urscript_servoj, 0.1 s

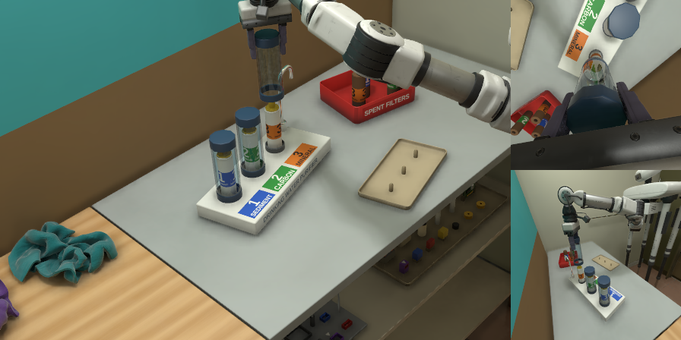R joints -45 115 91 58 68 101 -161, 845 143 1161, 1 0 -100, 56 83 0, 58. Torso joints 666. Base. Camera -278 1194 1949, 61 -53 -59, -70 -71 -8
servoj([-0.7804, 2.0069, 1.5939, 1.0127, 1.1826, 1.7668, -2.8157])
rq_move(121)
set_torso([0.666])
set_base([0.000, 0.000, 0.0000])

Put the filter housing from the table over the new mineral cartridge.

servoj([-0.8077, 1.9707, 1.6087, 1.0791, 1.1971, 1.7135, -2.8405])
rq_move(144)
set_base([0.000, 0.000, -0.0003])
